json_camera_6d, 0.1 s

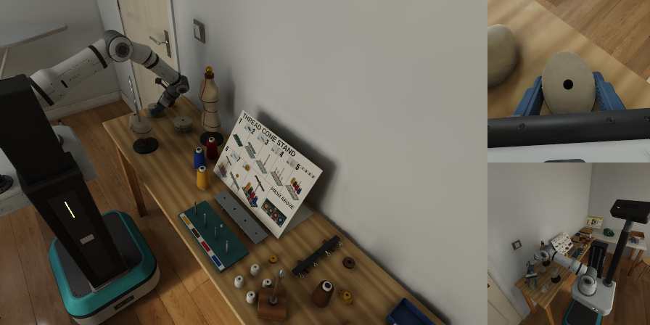R -469 -285 1542, -73 44 52, 10 -69 72, 59. Base. Camera 919, 5 -72 -69
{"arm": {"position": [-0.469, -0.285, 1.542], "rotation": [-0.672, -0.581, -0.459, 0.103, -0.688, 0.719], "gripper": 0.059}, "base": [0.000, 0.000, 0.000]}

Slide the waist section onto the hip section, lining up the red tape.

{"arm": {"position": [-0.469, -0.284, 1.543], "rotation": [-0.672, -0.581, -0.460, 0.102, -0.688, 0.719], "gripper": 0.052}, "base": [0.000, 0.000, 0.000]}
